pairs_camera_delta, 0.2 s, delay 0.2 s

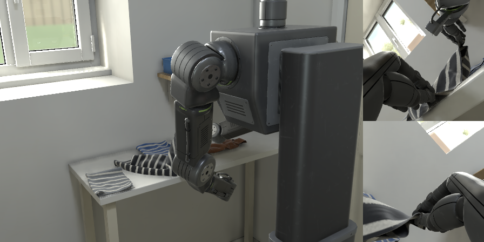R -18 55 1652, -49 43 76, -63 -78 4, 0, tips 10 36 104, 17 40 105, 1 41 107, -10 38 102, -23 40 92. L 24 186 1476, -55 29 78, 34 93 -11, 0, tips 14 -37 105, 18 -43 106, 6 -39 106, -11 -38 102, -23 -39 92. Base. Camera 1420, -3 -96 -29

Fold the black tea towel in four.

R: position x=+5 y=-11 z=-14 rotation rx=-0.5 ry=+0.1 rz=+2.3 thumb thumb_x=+6 thumb_y=+22 thumb_z=-10 index index_x=-2 index_y=-13 index_z=-6 middle middle_x=+2 middle_y=-9 middle_z=-5 ring ring_x=+0 ring_y=+0 ring_z=+0 little little_x=+0 little_y=+1 little_z=+0 | L: position x=-19 y=-26 z=-15 rotation rx=+0.2 ry=+4.8 rz=+1.2 thumb thumb_x=+1 thumb_y=-23 thumb_z=-10 index index_x=-2 index_y=+14 index_z=-6 middle middle_x=-3 middle_y=+6 middle_z=-4 ring ring_x=+0 ring_y=-1 ring_z=+0 little little_x=+0 little_y=+0 little_z=+0 | base forward=+0 left=+0 turn_left=+0.0
